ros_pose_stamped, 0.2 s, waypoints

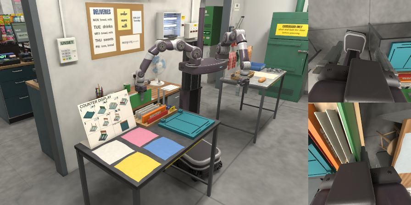R -59 -656 150, 1 0 -100, -96 -28 -1, 10. L 457 -25 224, 0 0 -100, 0 -100 0, 94. Base. Camera 1468 -1557 832, -77 52 -37, 56 83 -1
right_pose: {position: {x: -0.0595, y: -0.6556, z: 0.1499}, orientation: {x: -0.799, y: 0.601, z: -0.002, w: 0.004}}
right_gripper: {position: 0.0101}
left_pose: {position: {x: 0.4573, y: -0.0251, z: 0.2236}, orientation: {x: -1.000, y: 0.000, z: 0.001, w: 0.001}}
left_gripper: {position: 0.0940}
base: {forward: 0.0000, left: 0.0000, turn_left: 0.000}

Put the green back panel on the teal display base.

right_pose: {position: {x: -0.0591, y: -0.6566, z: 0.1639}, orientation: {x: -0.799, y: 0.601, z: -0.001, w: 0.005}}
right_gripper: {position: 0.0001}
left_pose: {position: {x: 0.4571, y: -0.0253, z: 0.2237}, orientation: {x: -1.000, y: 0.000, z: 0.000, w: 0.001}}
